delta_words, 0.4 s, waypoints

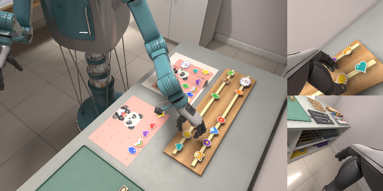R -541 610 666, 0 100 0, -32 0 -95, 96, tips 15 -12 123, 21 106 124, 4 106 125. L 174 728 484, 0 100 0, -90 0 45, 47, tips 15 -16 125, 21 -77 126, 5 -78 126. Base. Camera 781, 0 73 68, 100 0 0

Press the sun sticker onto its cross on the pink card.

R right 0 L left 1 down 19 away 1 tipaway 0 open 1t500500500i500500500m500500500 B500500500
